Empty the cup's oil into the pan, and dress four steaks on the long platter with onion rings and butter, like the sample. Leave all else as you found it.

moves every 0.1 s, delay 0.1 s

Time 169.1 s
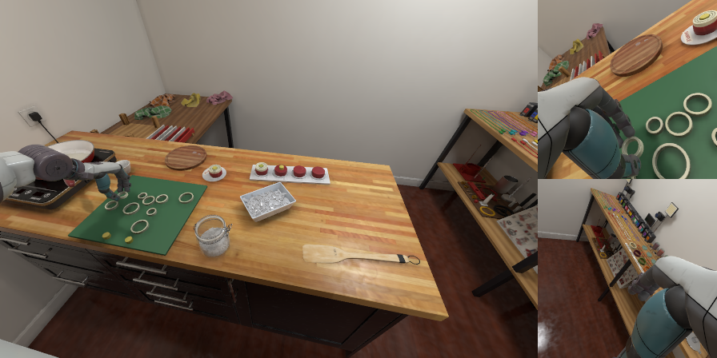C541 R659558286500600500584500554119t521486652i530630654m506630655e663551169 L360640388500600500488500401024t521467653i530420655m505426654e329548258 E512541

L555494518498501499500
L555499520498501499500e511514533
L556500519498501499500e513512535
L556499518498502499500
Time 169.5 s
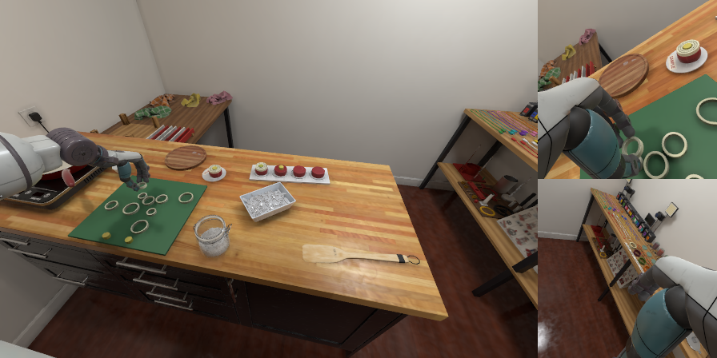C541 R659558286500600499584500554119t521486652i530630654m506630655e663551169 L383635395502600497486497401024t521467653i530420655m505426654e333553271 E512541

L557499517498502499500
L556500517498501499500
L556501518498501499500
L556501518498501499500
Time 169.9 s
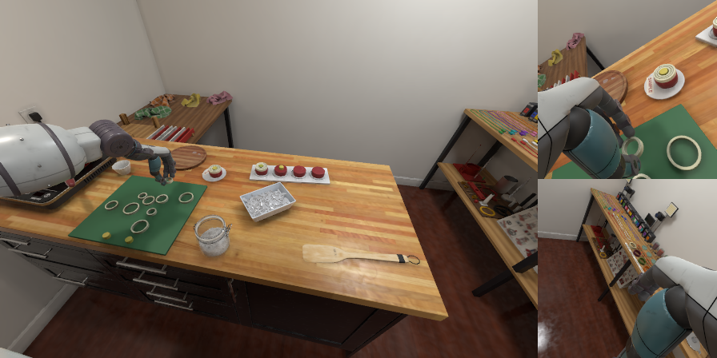C541 R659558286500600500584500554119t521486652i530630654m506630655e663551169 L403634401503600494485495401024t521467653i530420655m505426654e339558282 E512541

L556500518498501499500e525510539
L556500518498501499500
L556500518498502499500
L556500517
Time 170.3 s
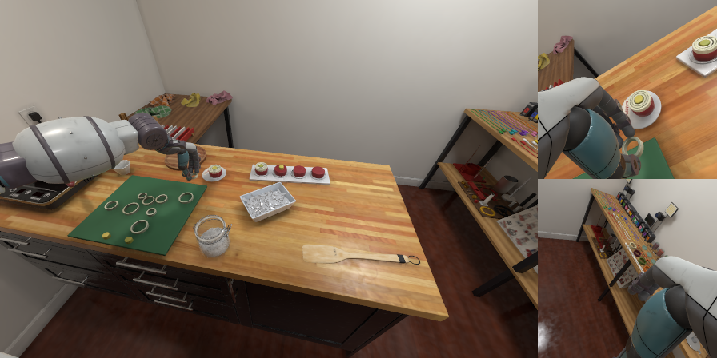C541 R659558286500600499584500554119t521486652i530630654m506630655e663551169 L426634408504599491483492402024t521467653i530420655m505426654e349562297 E512541

L556499518499501499500
L555500518498501499500e535507536
L556500518498502499500e537505535
L556500517499502499500e539505533
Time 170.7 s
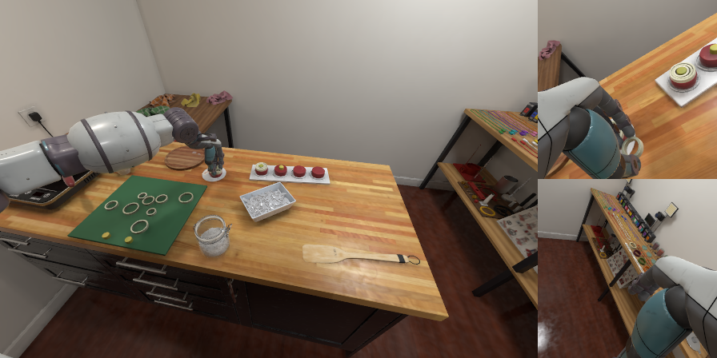C541 R659558286500600499584500554119t521486652i530630654m506630655e663551169 L448634415505599488481489402024t521467653i530420655m505426654e362567312 E512541

L556500517499501499500e541507531
L555500517498501499500e543506530
L555501517498501499500e545506530
L556500518499501499500e546504528
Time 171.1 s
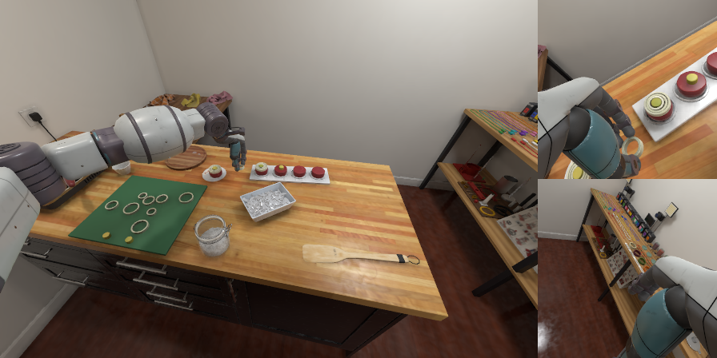C541 R659558286500600499584500554119t521486652i530630654m506630655e663551169 L471635423506599485479486403024t521467653i530420655m505426654e379569326 E512541

L556500518499501499500e548504526
L556499518499501499500e551503524
L555500517498501499500e552502521
L553501516499501499500e551502518
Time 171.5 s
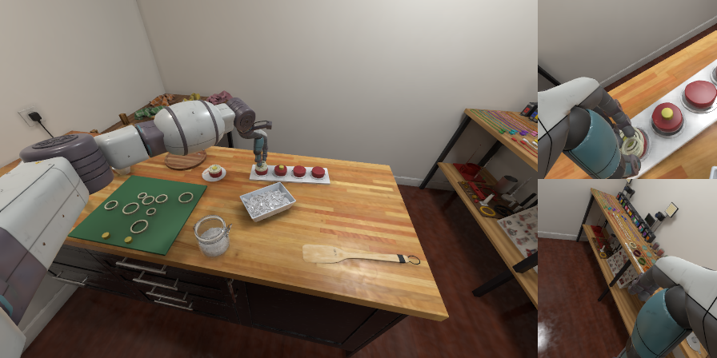C541 R659558286500600499584500554119t521486652i530630654m506630655e663551169 L493634430507598482477484404024t521467653i530420655m505426654e398570336 E512541

L541506513499501499500
L527512508
L511515504
L503512501
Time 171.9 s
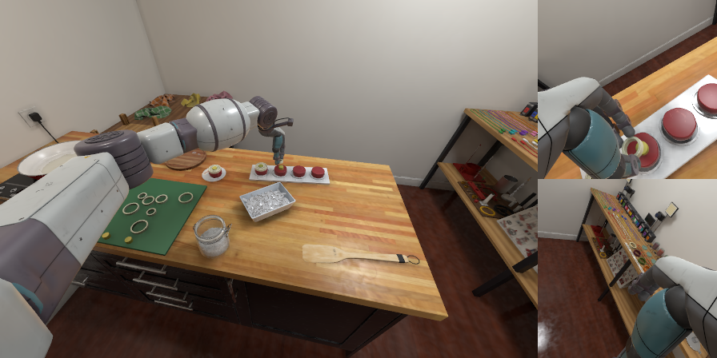C541 R659558286500600499584500554119t521486652i530630654m506630655e662551169 L510637435508597479476481405024t521467653i530420655m505426654e416572342 E512541

L499507500
Lt501496499m501501499
hold
hold
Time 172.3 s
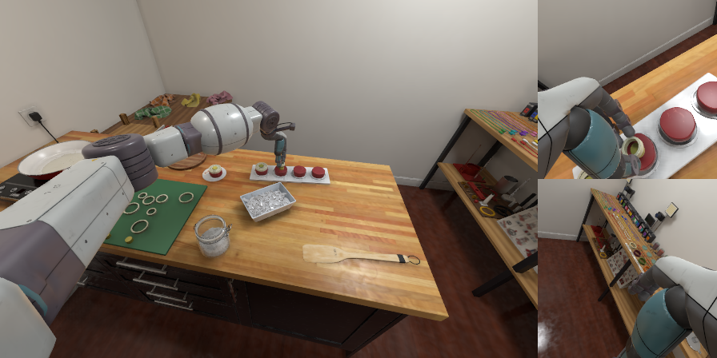C541 R659558286500600500584500554119t521486652i530630654m506630655e663551169 L512640435508598480476482405024t521467653i530420655m506426654e417574342 E512541

L500502501
L500503502
L500503502
L501502500
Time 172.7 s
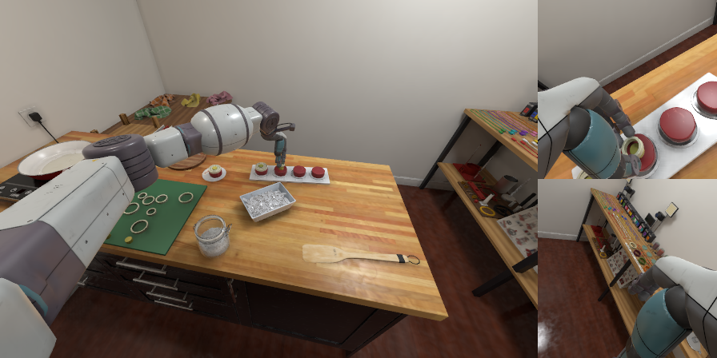C541 R659558286500600500584500554119t521486652i530630654m506630655e663551169 L512641436508598480476482405024t522467653i530420655m506426654e418574342 E512541

L501502498
L501502497501500501500
L501501497504500502500
L501501496506500502500
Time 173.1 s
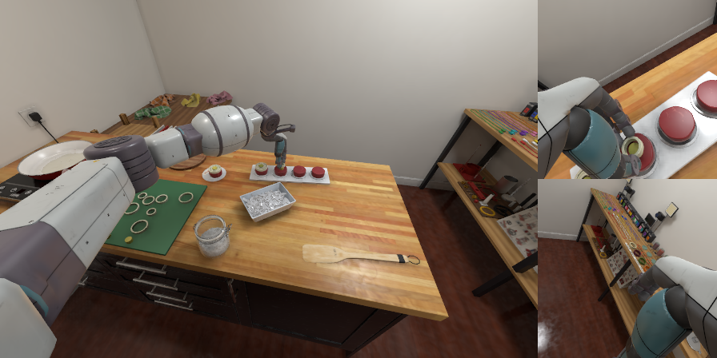C541 R659558286500600500584500554119t521486652i530630654m506630655e663551169 L512642435508598480476483405024t522467653i530420655m506426654e417575342 E512541

L501502496507500503500
L501502497507500503500
L502502497508500503500
L501503497509500503500
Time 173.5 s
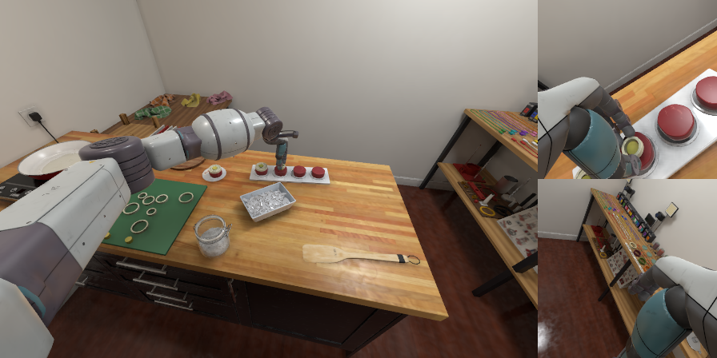C541 R659558286500600500584500554119t521486652i530630654m506630655e663551169 L513642434504599489476490403024t522467653i530420655m506426654e415575341 E512541

L501505498508500503500e496499499
L500504500505500502500
L500502502502500501500
L499503502
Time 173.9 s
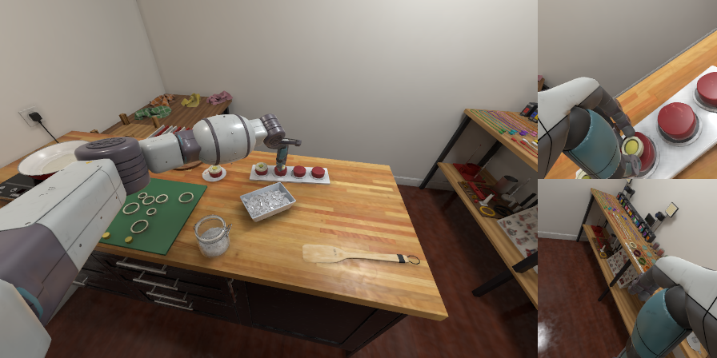C541 R659558286500600500584500554119t521486652i530630654m506630655e663551169 L513644434501600500477500403024t522467653i530420655m506426654e413575341 E512541

hold
hold
hold
Li500502500
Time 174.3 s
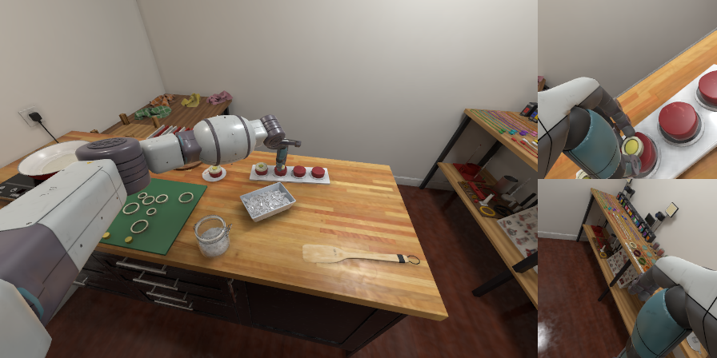C541 R659558286500600500584500554119t521486652i530630654m506630655e663551169 L512645435500600500477500403024t522467653i530420655m506426654e414575341 E512541

L500501500t500499500i500501500
L500501500t500501500i500499500m500499500
hold
Lt500501500i500499500m500499500
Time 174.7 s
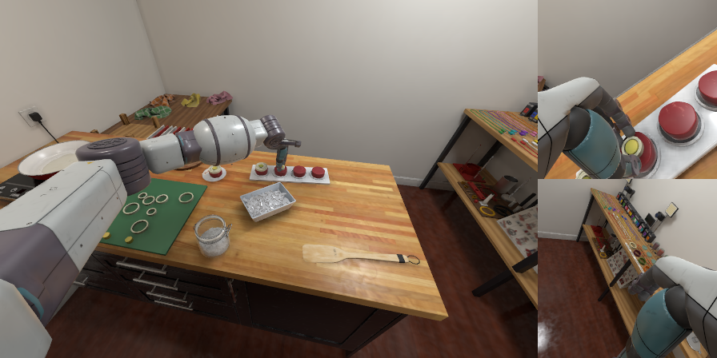C541 R659558286500600500584500554119t521486652i530630654m506630655e663551169 L512645435500600500477500403025t521468653i530419655m506426654e414575341 E512541

L500498500t500501500i500499500m500498500
L499488499t500503500i500497500m500497500
L496478498t500506500i500494500m500491500
L481474494500499500500t500509500i500491500m500485501
